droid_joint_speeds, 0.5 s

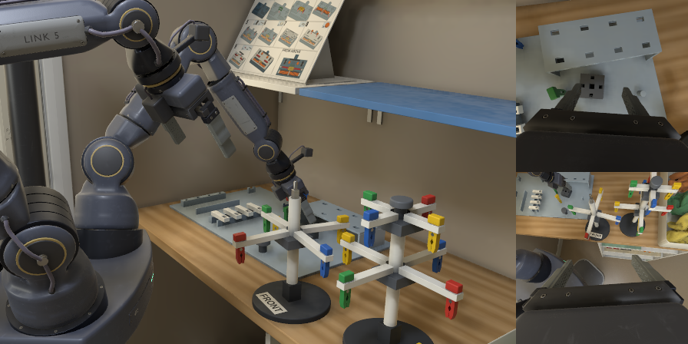R joints -26 -22 2 114 -5 66 -22, 308 -134 405, 38 41 -83, 73 -68 0, 110. L joints 12 32 -17 105 -42 8 33, 520 417 86, 46 18 -87, 36 -93 0, 77. Torso joints 584. Base. Camera 405 -973 597, -1 96 -28, 100 1 2

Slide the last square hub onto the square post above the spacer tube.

[0.00, 0.00, 0.00, 0.00, 0.00, 0.00, 0.00, 0.00, 0.21, 0.05, 0.12, -0.07, 0.02, -0.02, -0.12, 0.30, 0.000, 0.000, 0.000, 0.000]
